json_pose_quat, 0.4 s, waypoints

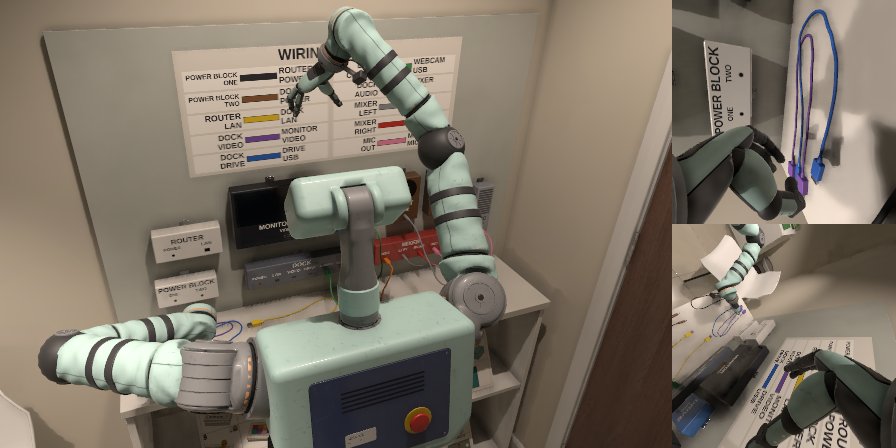R 528 -81 620, 45 -30 -84, 27 94 -19, 81, tips 13 -10 103, 18 89 104, 3 90 105. L 520 327 46, 10 61 -79, -99 11 -3, 13, tips 14 -21 91, 14 -57 92, 5 -36 62. Base. Camera -509 249 921, 82 -30 -48, -34 -94 1
{"right": {"position": [0.528, -0.081, 0.620], "rotation": [0.253, 0.110, 0.953, -0.127], "gripper": 0.081, "thumb": [0.013, -0.010, 0.103], "index": [0.018, 0.089, 0.104], "middle": [0.003, 0.090, 0.105]}, "left": {"position": [0.520, 0.327, 0.046], "rotation": [0.254, -0.634, 0.701, 0.206], "gripper": 0.013, "thumb": [0.014, -0.021, 0.091], "index": [0.014, -0.057, 0.092], "middle": [0.005, -0.036, 0.062]}, "base": [0.000, 0.000, 0.000]}

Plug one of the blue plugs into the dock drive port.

{"right": {"position": [0.528, -0.082, 0.620], "rotation": [0.253, 0.110, 0.953, -0.126]}, "left": {"position": [0.520, 0.333, -0.001], "rotation": [0.251, -0.643, 0.692, 0.209], "thumb": [0.014, -0.022, 0.091], "index": [0.014, -0.055, 0.091], "middle": [0.005, -0.036, 0.061]}}
